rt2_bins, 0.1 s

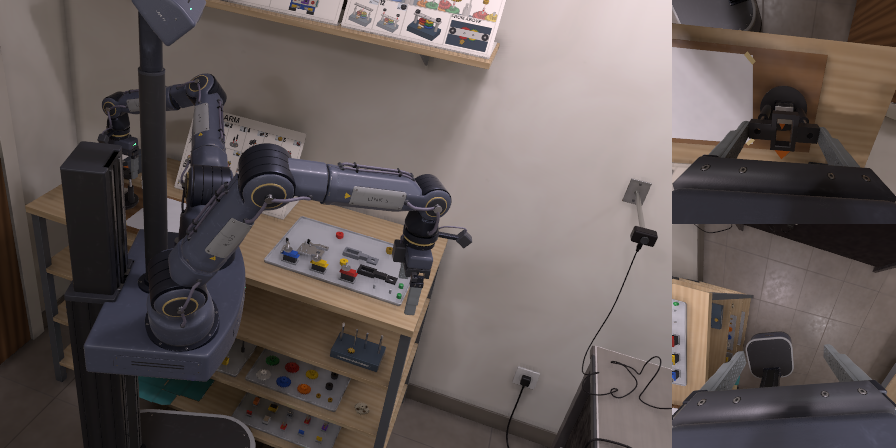R 527 -188 360, 0 0 -100, 0 -100 0, 110. L -284 596 137, -1 0 -100, -94 33 0, 93. Base. Camera 272 -1218 1136, 7 85 -52, 99 -1 13

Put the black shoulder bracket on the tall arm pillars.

0 128 128 128 128 128 128 0 129 128 126 128 128 128 68 128 128 128
